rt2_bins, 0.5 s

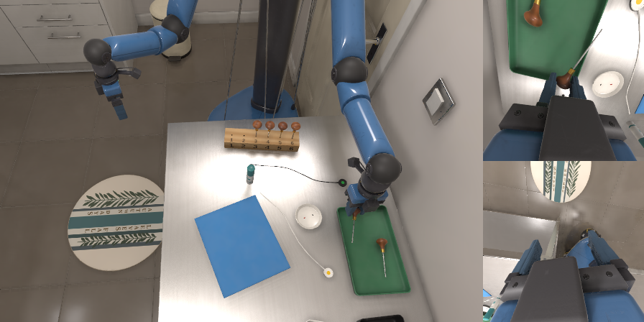R 586 -347 886, 5 -1 -100, -71 -71 -3, 94. L 645 499 870, 8 5 -100, 50 -87 0, 29. Base. Camera 1092 290 1757, -46 -16 -87, -37 93 2

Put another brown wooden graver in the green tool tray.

0 128 128 128 128 128 128 0 126 128 103 127 129 130 252 128 128 128
